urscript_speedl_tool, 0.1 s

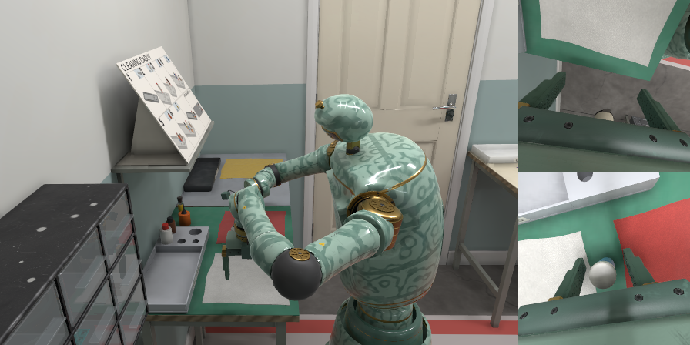R -108 744 1198, -42 91 3, 4 -1 100, 58. L -40 663 886, 0 100 1, 100 0 -3, 110. Base. Camera 788, -1 39 92, 100 3 0

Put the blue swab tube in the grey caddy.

speedl(in_tool([0.000, 0.000, 0.000, 0.00, 0.00, 0.00]), a=5) # right
rq_move(204) # right
speedl(in_tool([0.000, 0.000, 0.000, 0.00, 0.00, 0.00]), a=5) # left
rq_move(0) # left
set_base([0.000, 0.000, 0.00])
